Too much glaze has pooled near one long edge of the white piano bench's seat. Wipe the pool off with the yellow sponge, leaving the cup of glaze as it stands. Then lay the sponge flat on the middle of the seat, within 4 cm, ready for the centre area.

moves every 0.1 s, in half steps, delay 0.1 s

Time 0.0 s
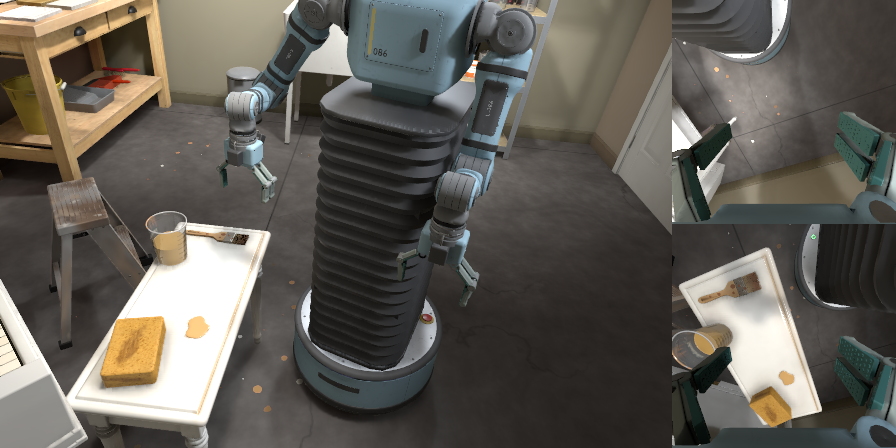C535 R454658509500600500591500459120e464610568 L562658428500600500591500459120e585619480

hold
R496498494500498500500
R489494485497496501500
R476488468494492504500
R464482452491488505500
R455476438489484506500
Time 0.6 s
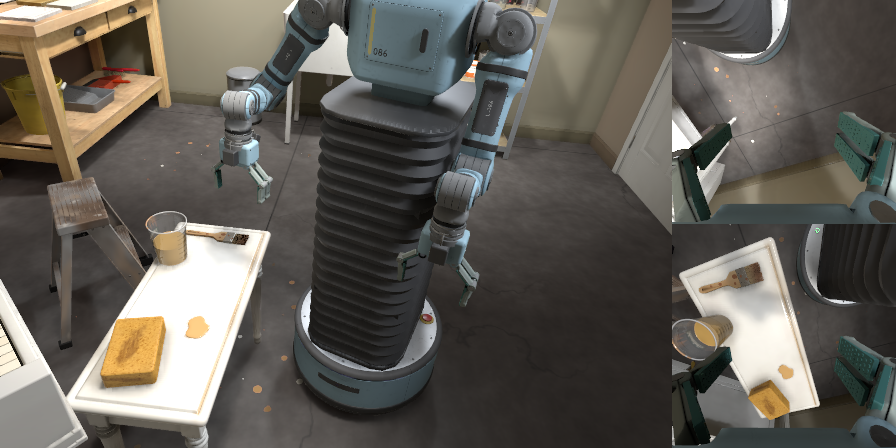C535 R451656504499600497593500463120e462610565 L562658428500600500591500459120e585619480

R448472428488482508500
R442468421485480509500
R441468419485480509500
R439468418485480509500
R441468419485480511500
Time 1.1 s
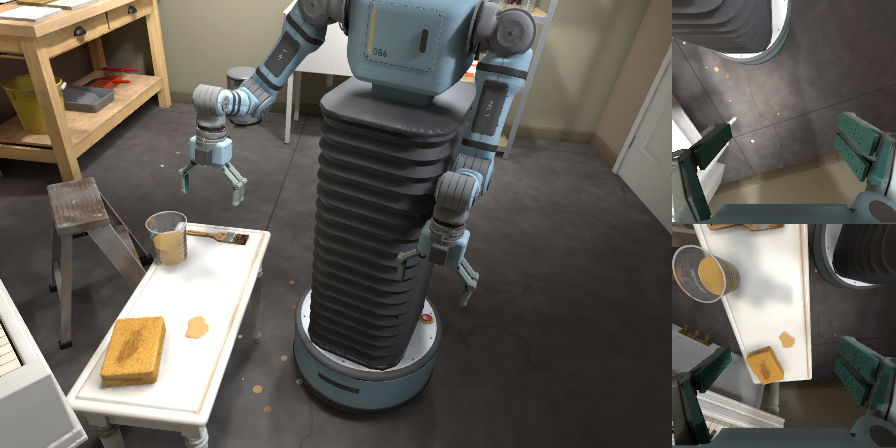C535 R436649485495599486598502480120e456610550 L562658428500600500591500459120e585619480

R440468421485480511500
R440468421485480511500
R441468419485480511500
R443468420485480511500
R441468419483480510500
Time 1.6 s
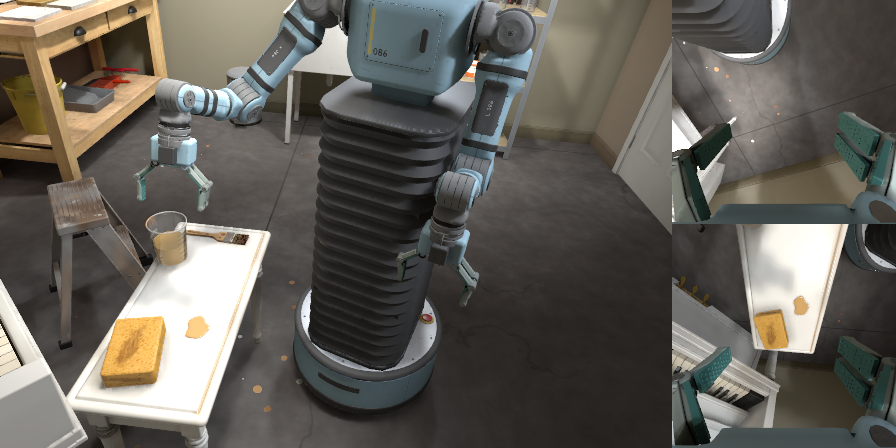C535 R421641463492596473600508498120e451605532 L562658428500600500591500459120e585619480

R442468421483480510500
R444468427485482511500
R452472434487484510500
R461478449490488509500
R475486466492492508500
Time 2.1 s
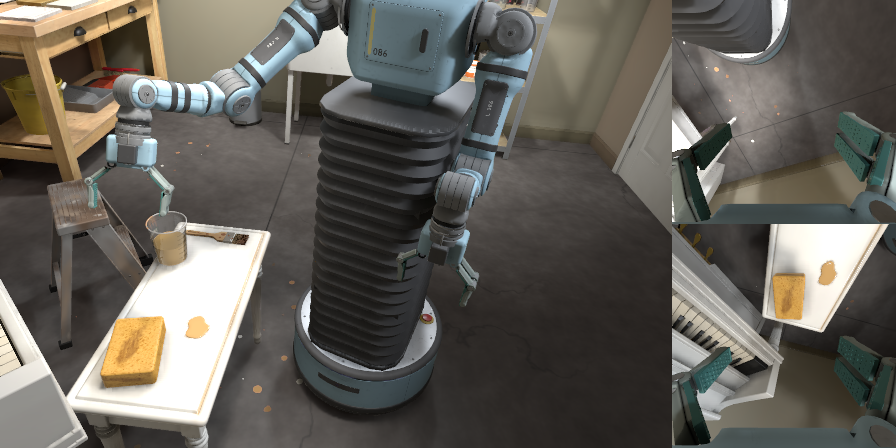C535 R407633444492591460598514514120e448595515 L562658428500600500591500459120e585619480

R486492481494496504500
R493494491
R497498497
R498500499499500502500
hold
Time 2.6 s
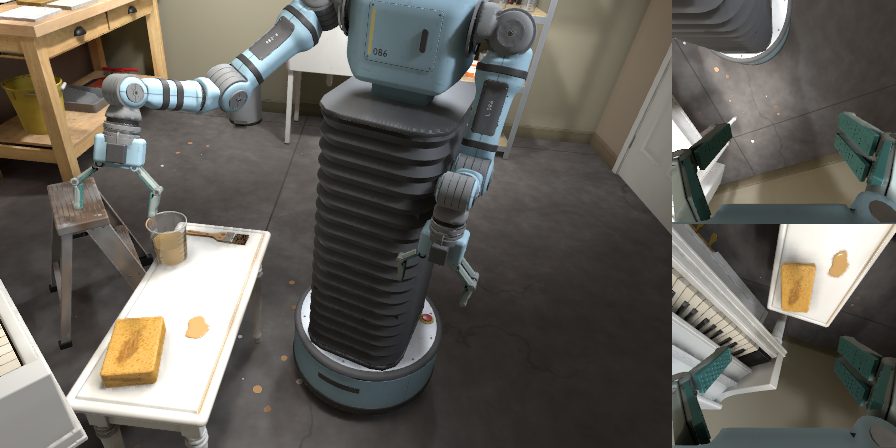C535 R404632440492590457597517516120e447591510 L562658428500600500591500459120e585619480

hold
hold
R500502500 L500502500
R500508500e500510500 L500508500e500508500
R502518501e500520500 L500518500e500520500
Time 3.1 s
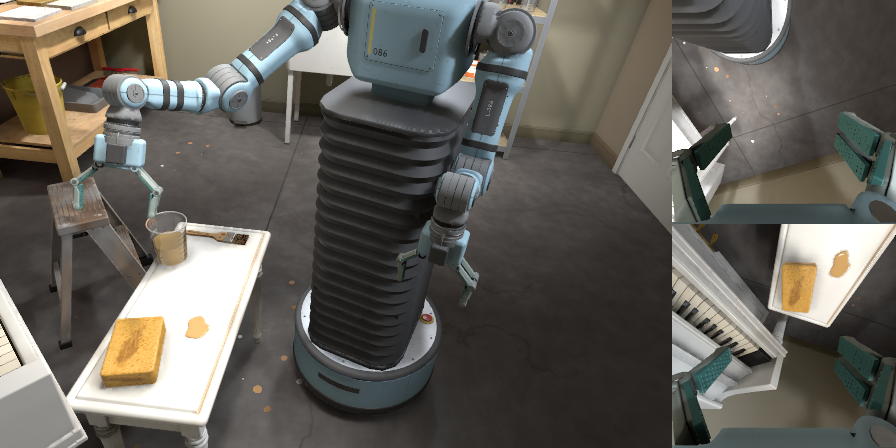C535 R404632440491590457597517516120e447591511 L562659428500600500591500459120e585619480

R502526501e500530500 L500526500e500530500
R500534500e500536500 L500534500e500536500
R500542500e500540500 L500542500e500540500
R500550500e502544501 L500550500e501544503
R500550500e502544501 L500548500e501544503
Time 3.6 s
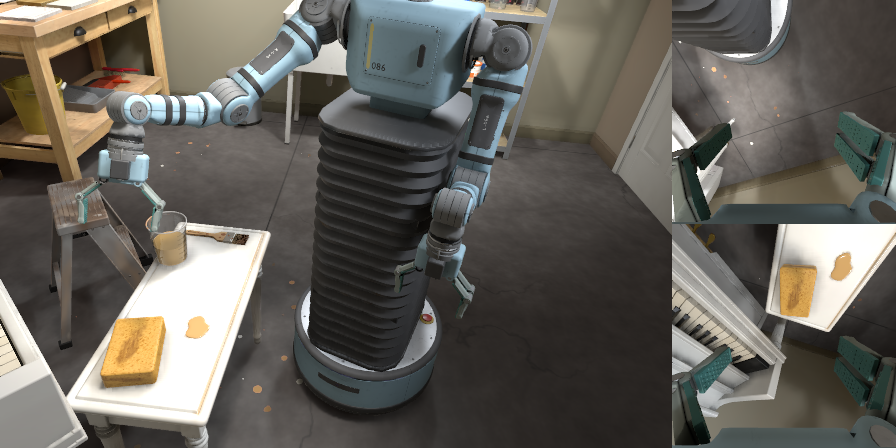C535 R404642441491590457597517516120e447599511 L562668428500600500591500459120e585627480

R500546500e502544501 L502546501e501544503
R500542500e500544500 L502544501e502544501
R500540500e500542500 L500540500e500542500
R500540500e500542500 L500540500e500542500
R500542500e500542500 L500542500e500542500
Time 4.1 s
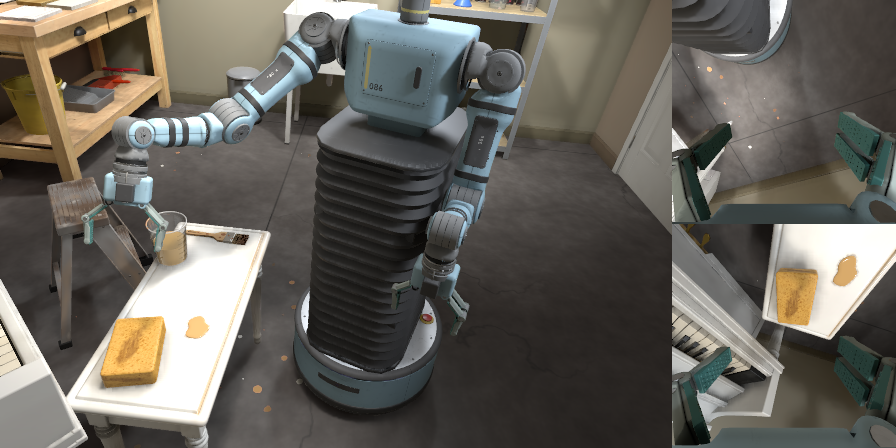C535 R404653440491590457597517516120e447611511 L562679428500600500591500459120e586639480

R500544500e500544500 L500544500e499542502
R500540500e500542500 L500540500e500542500
R502542501e500544500 L500542500e500542500
R500540500e500542500 L500540500e500542500
R500538500e500542500 L500540500e500542500
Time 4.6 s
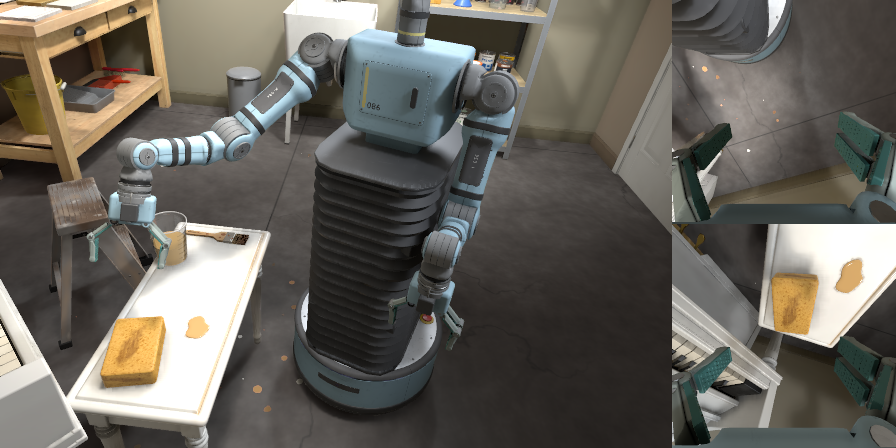C535 R404664440491590457597517516120e447622511 L562691428500600500591500459120e585650480

R500540500e500542500 L500542500e500542500
R500544500e502544501 L500544500e500542500
R500544500e500544500 L500542500e500544500
R500542500e500544500 L500540500e500544500
R500542500e500544500 L500542500e500544500
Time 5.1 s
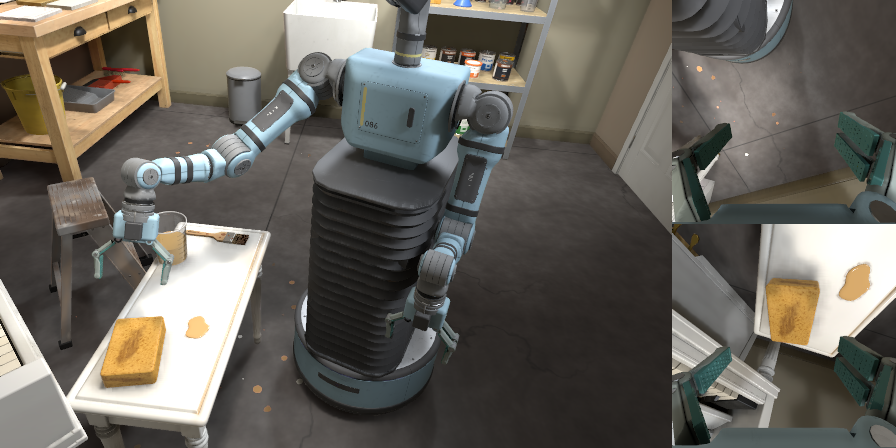C535 R404677440491590457597517516120e447633511 L562703427500600500591500459120e585661480

R500540500e500544500 L500542500e500542500
R502542501e500544500 L500544500e500544500
R502546501e500546500 L500546500e499544502
R500542500e500542500 L500542500e500542500
R500540500e500542500 L501540503e500542500
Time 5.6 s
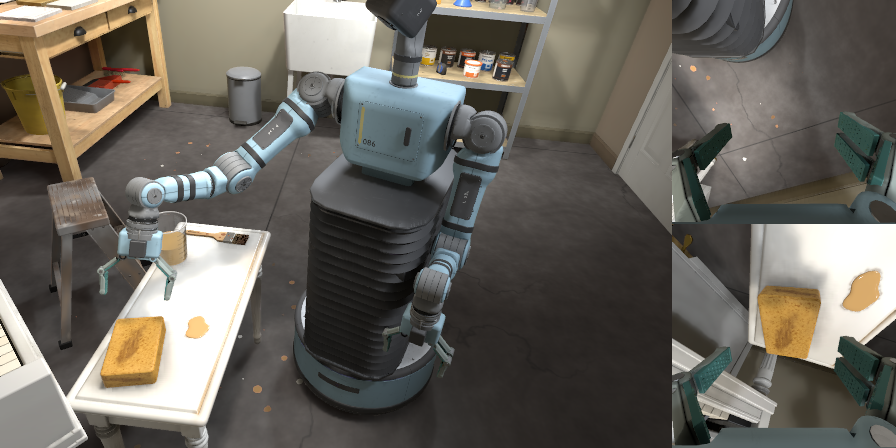C535 R404688440491590457597517516120e447645511 L562715427500600500591500459120e585673480

R500544500e500544500 L502544501e500544500
R500540500e500542500 L500540500e500542500
R500536500e500542500 L500536500e499542497
R500524500e497536501 L500524500e499538497
R500516500e498522499 L500516500e499524497
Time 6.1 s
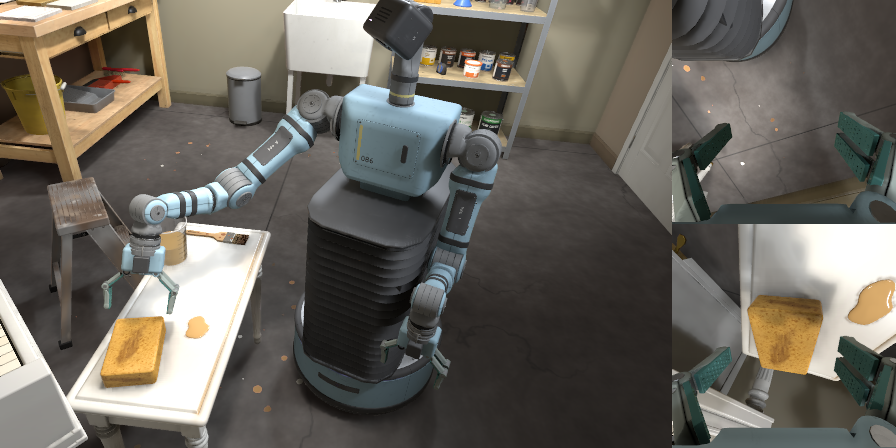C535 R404698440491590457597517516120e447657511 L562724428500600500591500459120e585684480

hold
hold
hold
hold
R501508492
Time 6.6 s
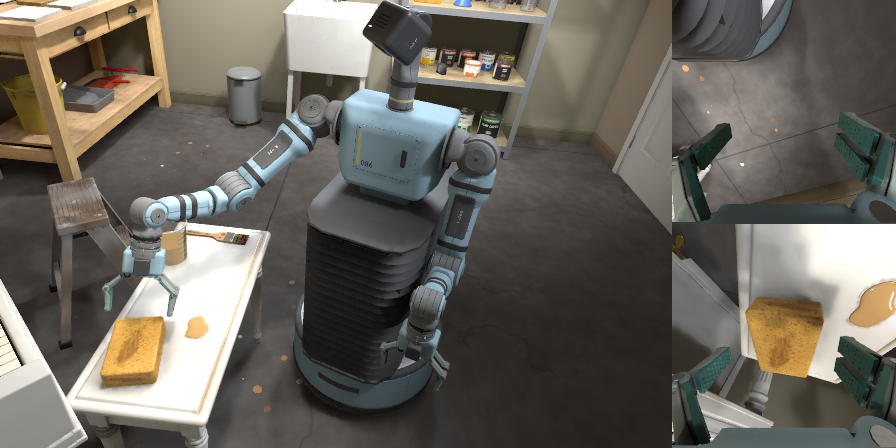C535 R404700440491590457597517516120e447659510 L562726428500600500591500459120e585687480

R499514482
R497524471497500501500
R495536465496500500500
R496542468
R496540474
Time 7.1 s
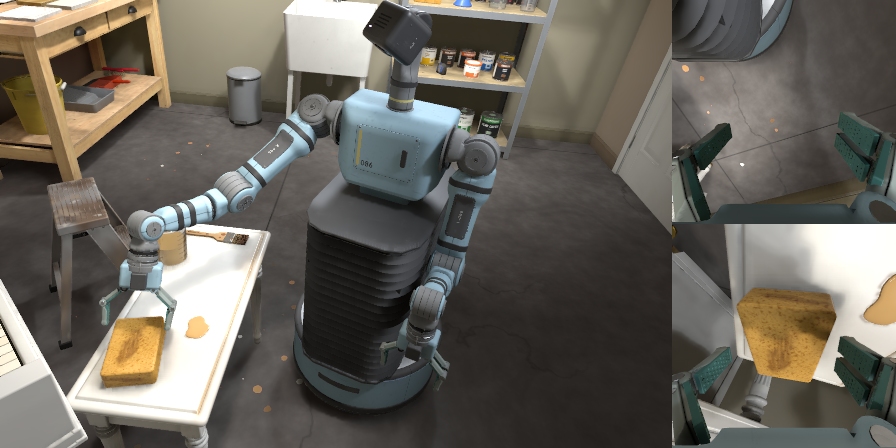C535 R403705435492589456597517516120e448656505 L562726428500600500591500459120e585687480

R497534481
R496524488
R498512495
R499504497
hold
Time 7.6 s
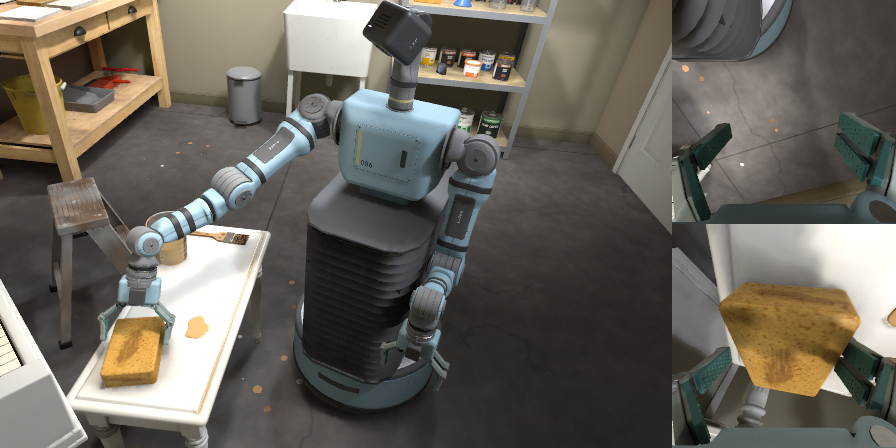C535 R403713430492589455597517516120e449649498 L562726428500600500591500459120e585687480

R500500500500500500469
hold
hold
hold
hold
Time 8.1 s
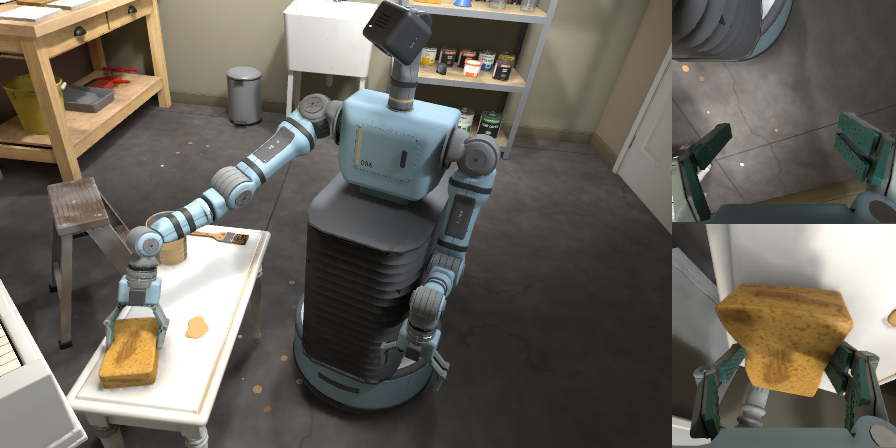C535 R403713430492589455597517516090e449649498 L562726428500600500591500459120e585687480

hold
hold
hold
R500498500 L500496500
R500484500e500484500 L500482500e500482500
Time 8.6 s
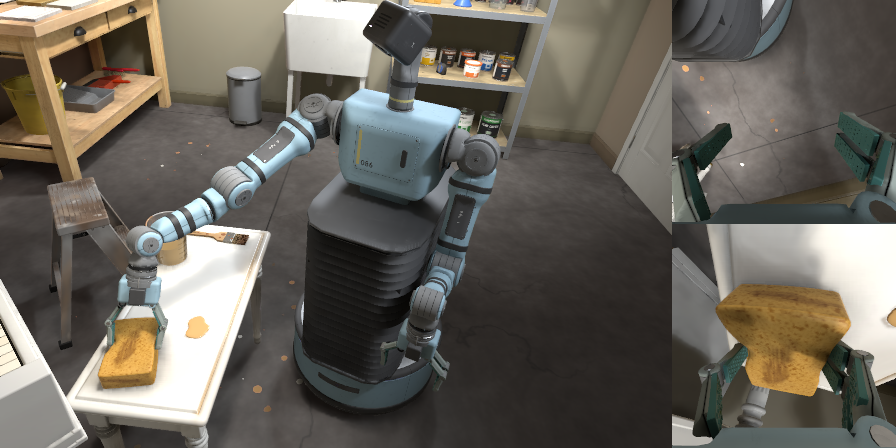C535 R403712430492589455597517516090e449649498 L562726428500600500591500459120e585687480

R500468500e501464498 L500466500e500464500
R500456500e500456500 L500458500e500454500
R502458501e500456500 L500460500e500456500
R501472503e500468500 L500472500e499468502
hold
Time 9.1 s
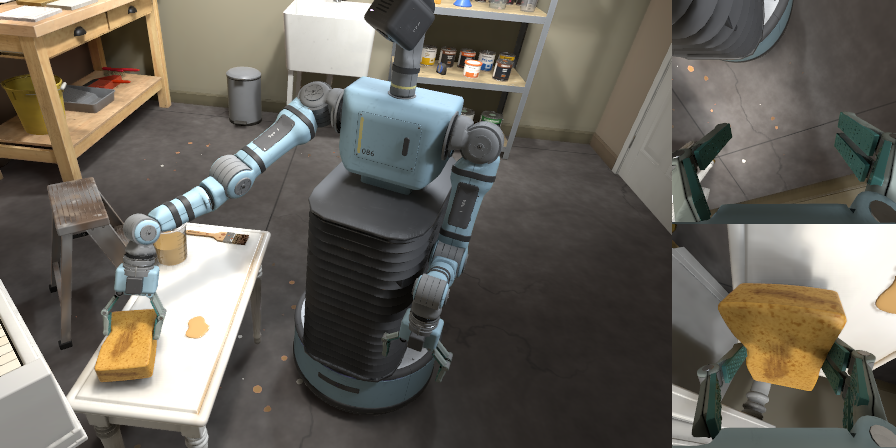C535 R403703430492589455597517516092e449641498 L562717428500600500591500459120e585679480

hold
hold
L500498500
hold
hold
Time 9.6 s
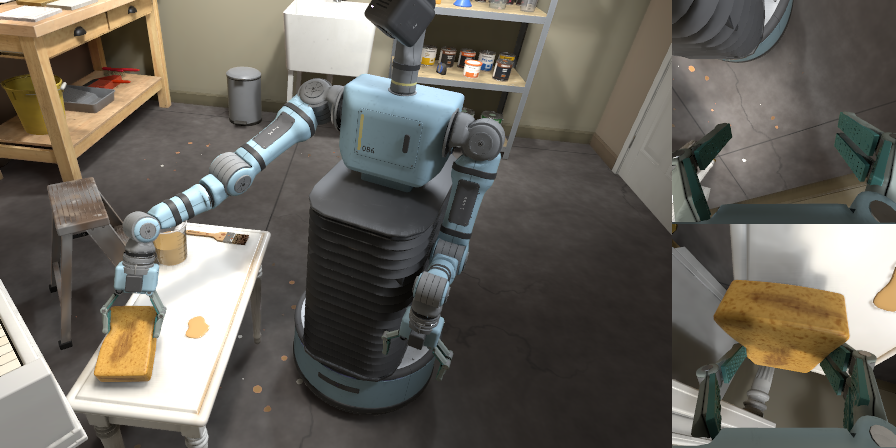C535 R403703430492589455597517516093e449639498 L562716428500600500591500459120e585677480

hold
hold
hold
hold
R505498498502504501500
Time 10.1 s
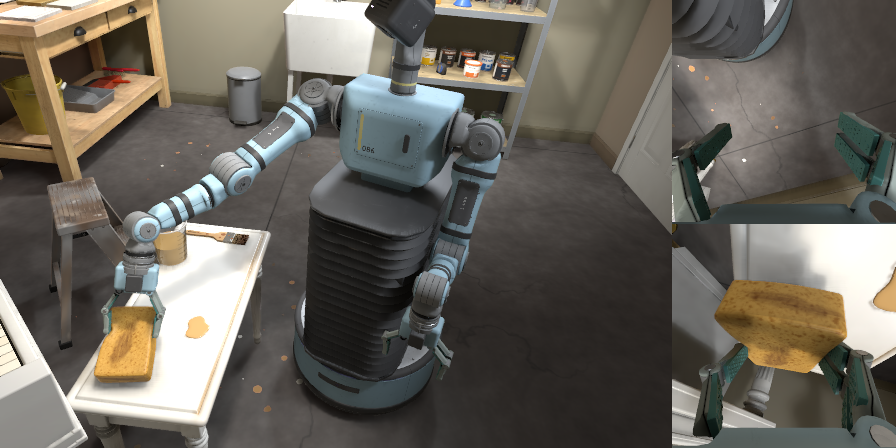C535 R403703430492589455597517516089e449639498 L562716428500600500591500459120e585677480

R512498498502510501500
R522500499503518499500
R530500500501524498500
R536500498503530499500
R538500497503532497500
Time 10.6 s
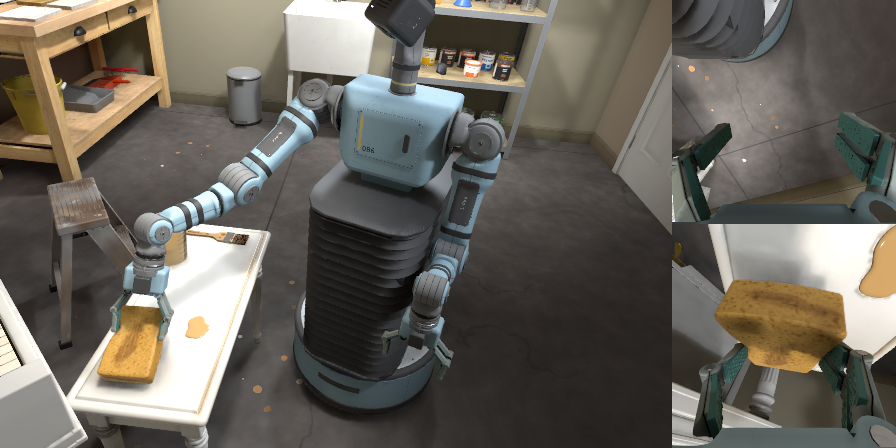C535 R408703430485590459599517502089e453647501 L562716428500600500591500459120e585677480

R540500497503534497500
R540500497503534497500
R540500497505534498500
R540500497505532498500
R540500497503532497500
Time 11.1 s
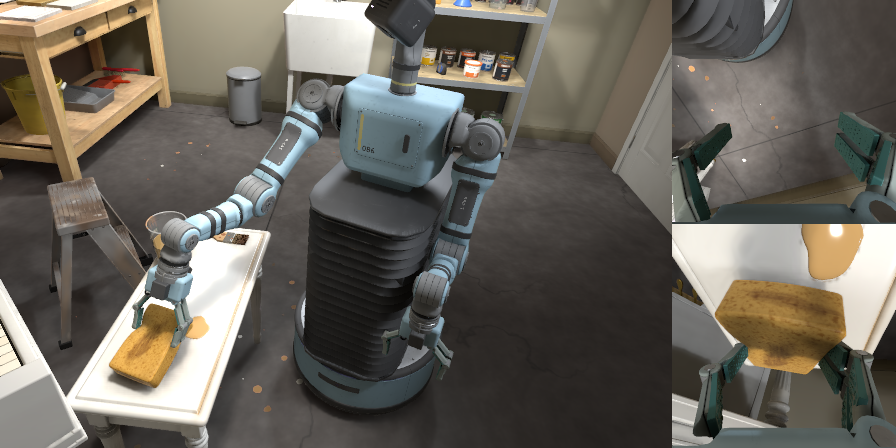C535 R418703430476592468595515472089e462655500 L562716428500600500591500459120e585677480

R540500497503534497500
R540500497505534498500
R542500498505532498500
R540498497503532497500
R542498498503534497500
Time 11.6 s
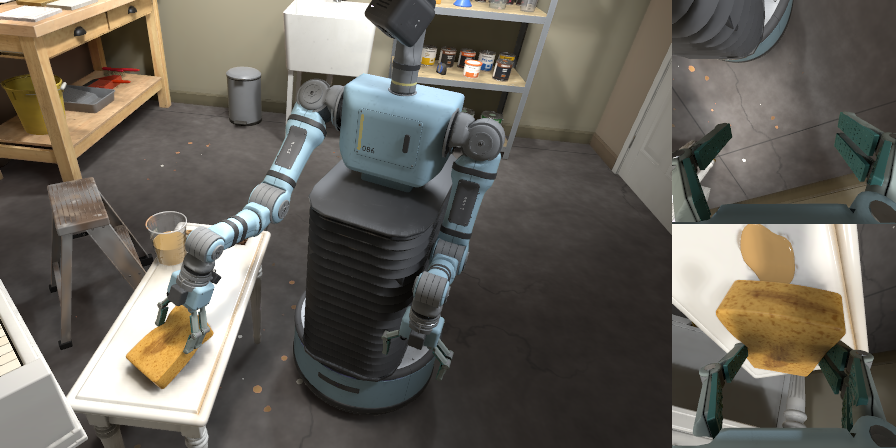C535 R429703429469593480582515445089e471656495 L562716428500600500591500459120e585677480

R540500497505534498500
R540500497505532498500
R540500497505532498500
R539500499503532497500
R538508498503530497500
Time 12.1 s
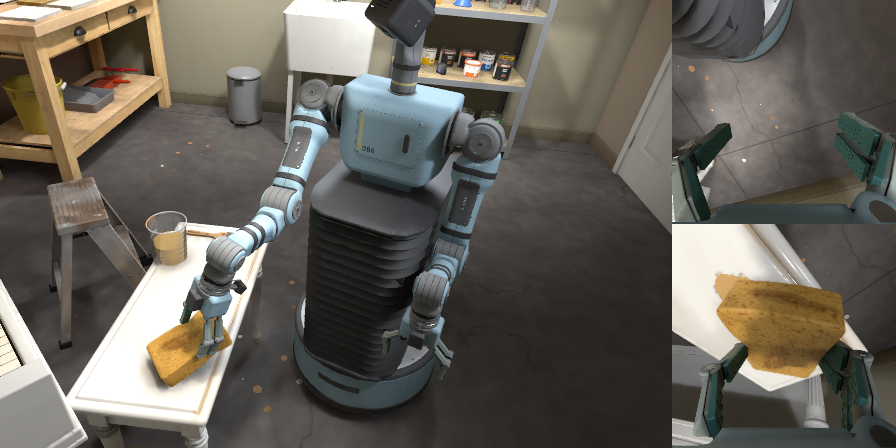C535 R439703428467594493562516423089e479654489 L562716428500600500591500459120e585677480

R531516498503526497500
R520530500503520499500
R511540500503516499500
R504540500501510498500
R502532501
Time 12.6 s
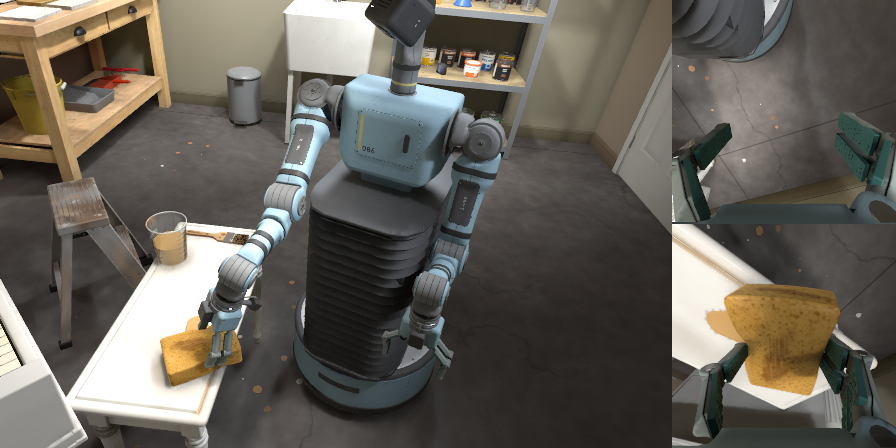C535 R445710428467594503545518413089e482648484 L562716428500600500591500459120e585677480

R500518500
R500508500
hold
hold
hold
